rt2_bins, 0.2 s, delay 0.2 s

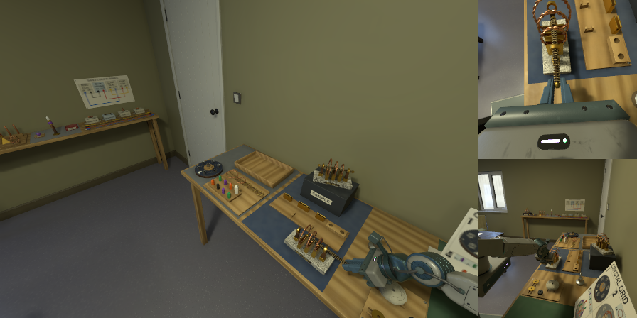R 491 120 86, 10 60 -79, 99 -17 0, 12. Base. Camera -6 206 728, 66 53 -53, 62 -78 0

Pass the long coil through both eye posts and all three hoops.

0 130 137 128 128 128 128 254 128 128 128
